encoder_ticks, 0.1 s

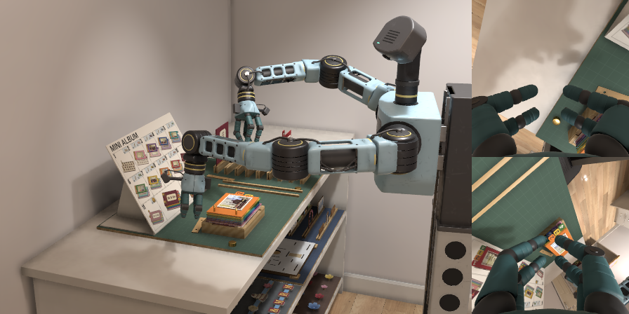R joints 113 40 -117 69 -38 83 64, 540 -183 1033, -16 49 -86, -69 56 45, 12, tips 19 -14 131, 19 14 131, -19 15 131, -19 -15 131. L joints 89 24 -91 55 -102 89 -41, 629 231 922, 8 18 -98, 32 -94 -14, 30, tips 19 23 109, 19 -23 109, -19 -23 109, -19 23 109. Torso joints 670. Base. Camera 139 1849 1669, 20 -93 -32, -98 -21 0
3337,2499,713,2831,1614,2994,2776,12,19,-14,131,19,14,131,-19,15,131,-19,-15,131,3055,2324,1013,2672,892,3059,1584,30,19,23,109,19,-23,109,-19,-23,109,-19,23,109,670,0,0,2048

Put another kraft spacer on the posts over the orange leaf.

3349,2474,715,2794,1563,3049,2666,12,19,-14,131,19,14,131,-19,15,131,-19,-15,131,3055,2324,1013,2673,892,3059,1585,30,19,23,109,19,-23,109,-19,-23,109,-19,23,109,670,0,0,2048
